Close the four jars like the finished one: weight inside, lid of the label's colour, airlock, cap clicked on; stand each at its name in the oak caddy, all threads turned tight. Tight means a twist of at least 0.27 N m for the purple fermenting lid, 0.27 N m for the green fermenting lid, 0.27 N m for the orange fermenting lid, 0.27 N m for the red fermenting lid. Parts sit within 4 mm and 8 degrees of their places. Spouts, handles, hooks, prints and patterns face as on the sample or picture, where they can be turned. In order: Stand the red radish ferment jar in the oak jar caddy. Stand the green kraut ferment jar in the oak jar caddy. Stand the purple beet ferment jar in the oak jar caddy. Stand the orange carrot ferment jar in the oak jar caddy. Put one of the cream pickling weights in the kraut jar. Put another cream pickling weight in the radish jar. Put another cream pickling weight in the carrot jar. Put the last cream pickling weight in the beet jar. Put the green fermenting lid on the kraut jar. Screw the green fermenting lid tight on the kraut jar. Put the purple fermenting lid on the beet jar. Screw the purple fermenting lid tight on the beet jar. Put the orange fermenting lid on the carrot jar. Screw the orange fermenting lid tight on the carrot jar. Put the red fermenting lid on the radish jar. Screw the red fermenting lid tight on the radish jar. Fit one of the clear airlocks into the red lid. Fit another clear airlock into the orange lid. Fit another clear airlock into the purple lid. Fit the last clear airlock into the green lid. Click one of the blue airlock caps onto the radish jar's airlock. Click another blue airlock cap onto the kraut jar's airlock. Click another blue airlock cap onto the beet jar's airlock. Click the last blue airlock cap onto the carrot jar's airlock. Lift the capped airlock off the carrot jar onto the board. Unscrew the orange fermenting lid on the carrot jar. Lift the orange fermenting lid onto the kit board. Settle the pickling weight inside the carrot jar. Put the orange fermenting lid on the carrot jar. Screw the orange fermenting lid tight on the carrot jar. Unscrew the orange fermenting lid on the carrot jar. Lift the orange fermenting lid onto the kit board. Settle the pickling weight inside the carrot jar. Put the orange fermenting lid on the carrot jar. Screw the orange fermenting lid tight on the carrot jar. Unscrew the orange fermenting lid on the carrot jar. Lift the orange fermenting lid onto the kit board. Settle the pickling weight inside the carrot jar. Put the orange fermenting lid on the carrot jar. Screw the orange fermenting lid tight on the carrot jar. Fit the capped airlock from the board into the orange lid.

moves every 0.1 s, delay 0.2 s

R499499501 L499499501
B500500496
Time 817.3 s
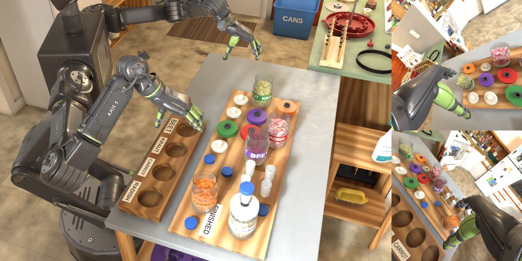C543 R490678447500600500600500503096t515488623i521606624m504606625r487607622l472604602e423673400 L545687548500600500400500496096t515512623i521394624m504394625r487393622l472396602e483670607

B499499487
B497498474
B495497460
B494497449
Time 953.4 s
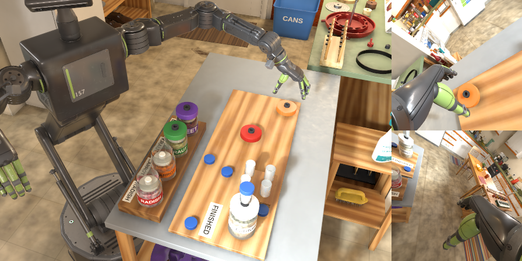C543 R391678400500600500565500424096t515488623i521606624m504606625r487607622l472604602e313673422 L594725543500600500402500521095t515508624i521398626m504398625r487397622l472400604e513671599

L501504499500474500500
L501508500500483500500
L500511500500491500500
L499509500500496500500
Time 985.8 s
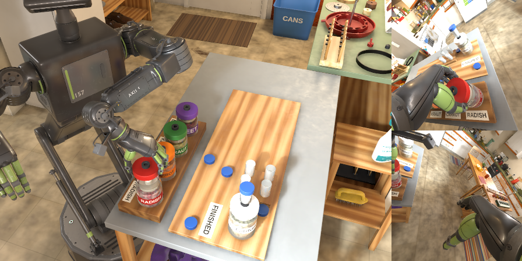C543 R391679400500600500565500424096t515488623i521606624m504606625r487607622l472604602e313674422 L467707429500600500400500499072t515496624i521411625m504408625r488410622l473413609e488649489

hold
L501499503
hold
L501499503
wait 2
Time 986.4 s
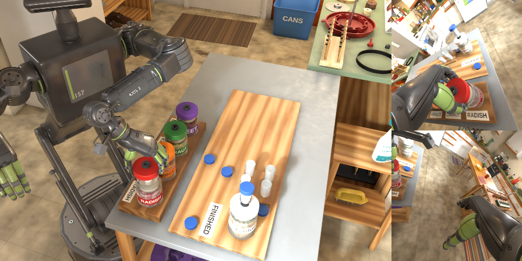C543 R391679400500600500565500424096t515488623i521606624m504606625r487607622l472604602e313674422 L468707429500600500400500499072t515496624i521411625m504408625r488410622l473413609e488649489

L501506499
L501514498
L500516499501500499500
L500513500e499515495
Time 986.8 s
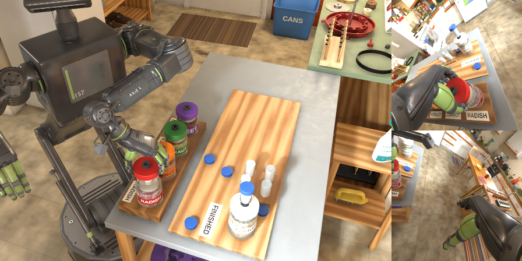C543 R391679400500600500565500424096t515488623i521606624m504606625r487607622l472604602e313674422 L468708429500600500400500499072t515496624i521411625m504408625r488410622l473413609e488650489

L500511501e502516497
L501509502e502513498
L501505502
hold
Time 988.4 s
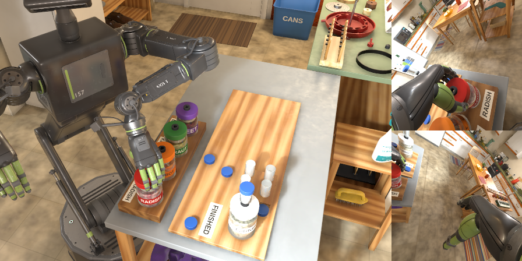C543 R391678400500600500565500424096t515488623i521606624m504606625r487607622l472604602e313674422 L465716430501600500471500596070t516495625i521412626m503408625r488411621l473413609e513659510

L502500506500543500500t497484499i499507500m501507500r501503500
L502500505500540501500t497485499i499506500
L503500505500539501500t497486500m500506500
L503500505500539500500t497487500i500505500r500503500e499514496
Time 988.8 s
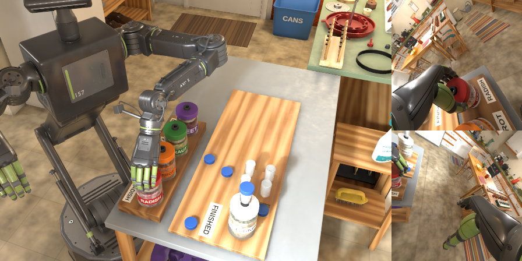C543 R391679400500600500565500424096t515488623i521606624m504606625r487607622l472604602e313674422 L465716432501600500529500596071t515496624i521412625m504408625r488410621l473413609e517662516

L504500504500541500500t498488500i500504500m500505500e494515488
L504500504500544500500i500505500e490517481
L505500503500547500500t498487500m500506500e483515472
L505500502500549500500e477510467
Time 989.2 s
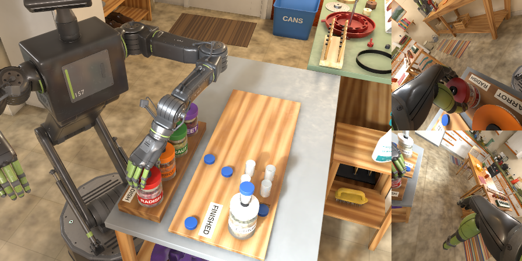C543 R391678400500600500565500424096t515488623i521606624m504606625r487607622l472604602e313674422 L466716433501600500577500564071t515496624i521411625m504408625r488410621l473413609e517668515

L505500501500550500500e470505461
L505500501500550500500e465499459
L504500500501543500500e465495466
L503500500501533500500
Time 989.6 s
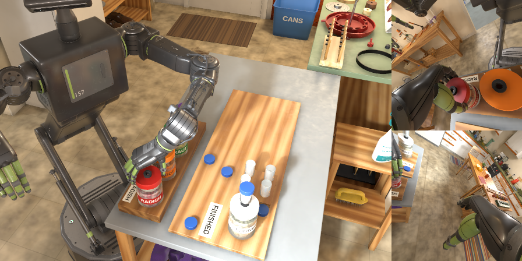C543 R391679400500600500565500424096t515488623i521606624m504606625r487607622l472604602e313674422 L468716434500600499600500499071t515496624i521411625m504408625r488410621l473413609e508673502

L502499500500520500500
hold
hold
hold
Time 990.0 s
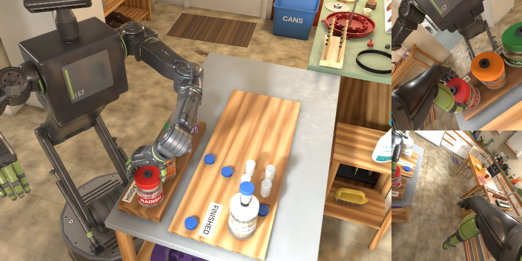C543 R391679400500600500565500424096t515488623i521606624m504606625r487607622l472604602e313674422 L469716434499600500588501453071t515496624i521411625m504408625r488410621l473413609e497672491

Lt498489500i500504501m501505500
Lt499495500i500502500m500502500r500501500
Lt500501500i500499500m500499500r500499500
Lt500503500i500498500m500497500r500497500l500497500
Lt500504500i500496500m500496500r500495500l500496499
Lt499506500i500492500m500494500r500493500l500491497
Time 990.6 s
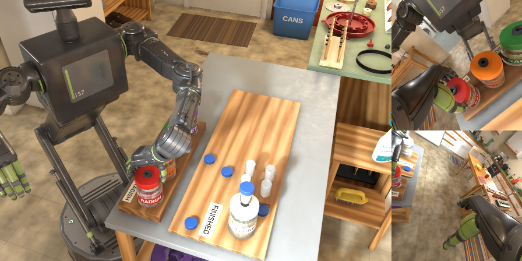C543 R391679400500600500565500424096t515488623i521606624m504606625r487607622l472604602e313674422 L469716433499600500587500452074t516497624i521410625m504407625r488409621l473412609e497672491

Li500494500m500498500r500495500l500493497
Li500497500
L500499502
hold
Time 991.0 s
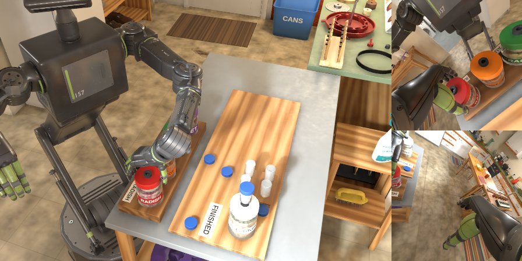C543 R391679400500600500565500424096t515488623i521606624m504606625r487607622l472604602e313674422 L469716433499600500587500451086t515503624i521402625m504402625r488403621l473404607e496672491

hold
L500497502
L500493502
L500487502500497500500
L500483501500492500500i500501500
L498485498500481500500
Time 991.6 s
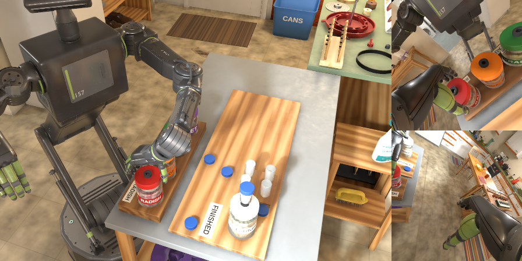C543 R391679400500600500565500424096t515488623i521606624m504606625r487607622l472604602e313674422 L469715433499600500588500452086t515504624i521403625m504403625r488402621l473404606e497671491

L496490494500469499500
L496495495500474500500e514498513
L498498499500488501500
hold
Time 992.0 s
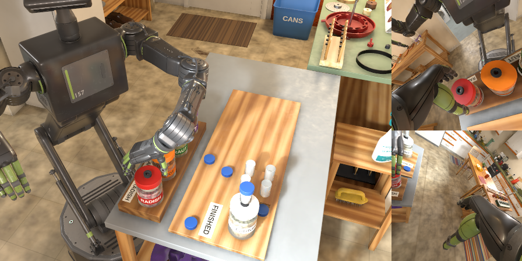C543 R391679400500600500565500424096t515488623i521606624m504606625r487607622l472604602e313674422 L468710431500600500599500485086t515504624i521404625m504403625r488402621l473404606e503669496

hold
L500500501499491500500t500498500i500502500m500503500r500503500l500503501
L501500502500479501500t500488500i500512500m500512500r500513500l500511503
L501500503500465501500m500512500l500510502
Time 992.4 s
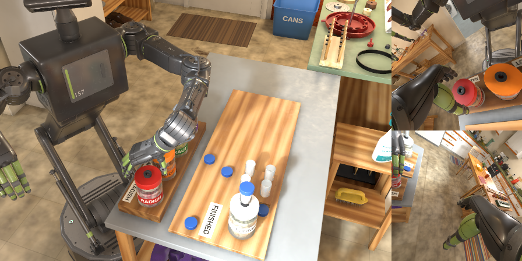C543 R391679400500600500565500424096t515488623i521606624m504606625r487607622l472604602e313673422 L468710431500600500599500489086t515504624i521404625m504403625r488402621l473404606e503669497

L501499502499456501500t500489500i500510500m500511500r500505500l499504500e527495534
L500499502499452500500t500496500m500505500r500504500l499498499
L499499502499452500500t500497500l499497498
L498499501499456501500t501492500i500505500m500502500l499497498e510469523
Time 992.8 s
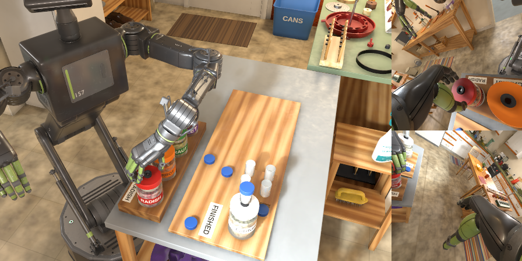C543 R391679400500600500565500424096t515488623i521606624m504606625r487607622l472604602e313674422 L468710431499600500590501543060t515491624i521416626m504416625r488414621l473418611e512669508

L499499501499460501500t500499500i500501500m500501500l499496498
L500498501500462501500i500499500l499499499
L500499502500463501500l499497498
L499499502500463500500t500501500l499497498e495492494
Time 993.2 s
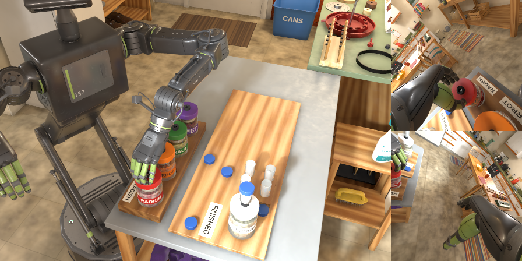C543 R391678400500600500565500424096t515488623i521606624m504606625r487607622l472604602e313674422 L468710431500600498548501588053t515487625i521420626m504418625r488417621l473418611e517657518

L500499501500459500500l499496498e496511487
L500499500499454501500l499496498
L500499500499452500500l499496498
L500498500499451500500l499496498
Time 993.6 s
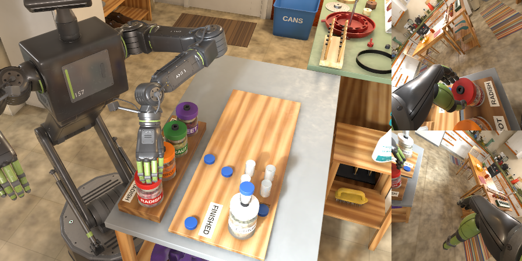C543 R391679400500600500565500424096t515488623i521606624m504606625r487607622l472604602e313674422 L468710431500600499491501600056t515489625i521418626m504418625r488417621l473419611e516653516

L500498500500450500500l499496498
L500498501500450500500l499496498e466493464
L500499501500458500500l499497498e467491470
L500499502501468499500l499497498
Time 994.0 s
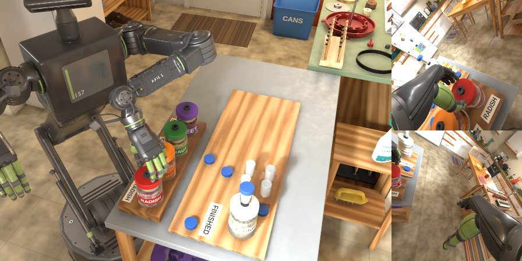C543 R391679400500600500565500424096t515488623i521606624m504606625r487607622l472604602e313674422 L468710431501600498422502562056t515489625i521418626m504418625r488417621l473418611e503651500

L500503502501481500500l499497498
L500508502500492500500l499496498
L501512502l499496498
L500512502500501500500l499496498
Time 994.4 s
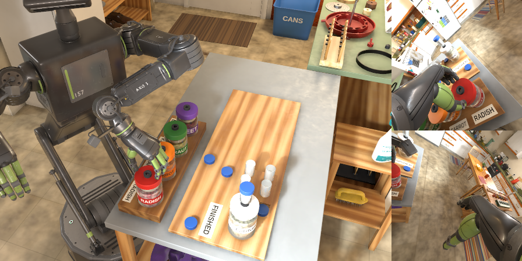C543 R391679400500600500565500424096t515488623i521606624m504606625r487607622l472604602e313674422 L468712431502600499406502534056t515489625i521418626m504418625r488417621l473419611e496651494

L499513502501514501500m500499501l499497498
L500514501502532501500l499497498
L501514501502544500500l499497498
L501515502502547500500m501499501l499496498
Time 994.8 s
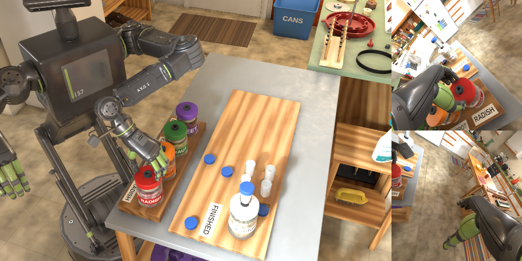C543 R391678401500600500565500424096t515488623i521606624m504606625r487607622l472604602e313674422 L468712431502600498411503546057t514489624i521417625m503418625r488417621l473419611e498651495

L501515502502547501500t502498500l499496498
L501516502502546501500l499496498
L500517502502546500500l499496498e521514526
L500517502502546500500l499496498e517512523
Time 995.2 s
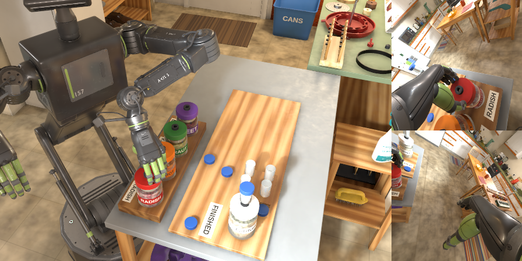C543 R391678401500600500565500424096t515488623i521606624m504606625r487607622l472604602e313674422 L468713431501600497459503591057t514490624i521418625m504419625r488417621l473419611e510653507

L501517502502543500500t502497501i500499500l499497498
L501518502502540500500m501498501l499497498
L501518502503538500500l499497498
L501518502502537500500t503496501m501497502l499496498
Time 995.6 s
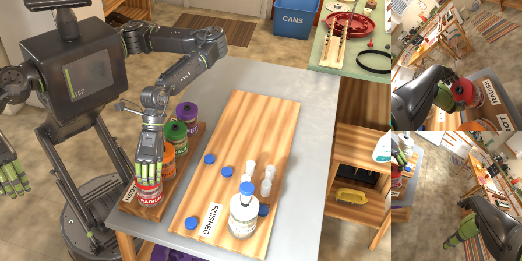C543 R391678401500600500565500424096t515488623i521606624m504606625r487607622l472604602e313674422 L468713431500600496521503598057t514490624i521418625m504419625r488417621l473419611e517656517

L501518502502537500500l499496498e500540492
L501518502502540500500l499496498
L501518502502544500500t502495500i500499501m501496502l499497498
L501518502502546499500t501495500l499497498
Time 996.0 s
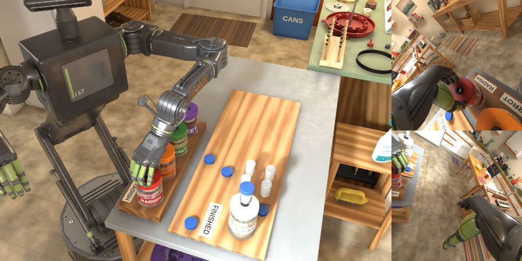C543 R391678401500600500565500424096t515488623i521606624m504606625r487607622l472604602e313673422 L468713431499600497568503573057t515490625i521418625m504419625r488417621l473419611e518665517

L501518501502547499500l499497498
L500519502502548499500l499496498e470509463
L500519502502548498500t496495500l499496498e465499462
L500518502502536498500t493495500l499496498
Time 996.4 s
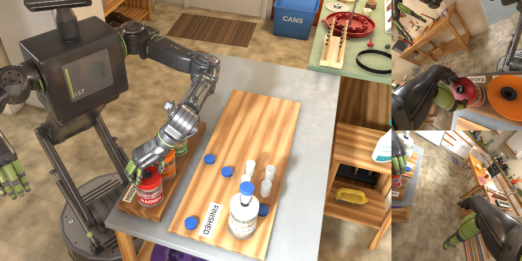C543 R391678400500600500565500424096t515488623i521606624m504606625r487607622l472604602e313673422 L468713431498600498599503516057t520490625i520417626m504418625r488417621l473419611e511673505

L501518502502518499500i500499500m501498502r500505500l499496498
Lt491491499i500502499m501501501l499501498
Lt491485499i500505500m501502501
Lt493484499i500507500m501503501l499501498
